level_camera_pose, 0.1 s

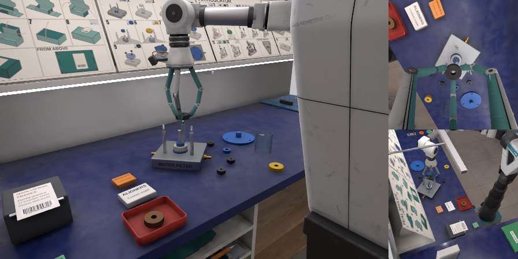R -42 241 795, 1 100 -1, 18 1 98, 38, tips 0 -25 198, 22 13 199, -22 13 199. Base. Camera 408, -1 35 94, 100 2 0
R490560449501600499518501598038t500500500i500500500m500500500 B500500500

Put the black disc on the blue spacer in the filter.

R487568451500600500518500598023t500511497i484491495m515491495
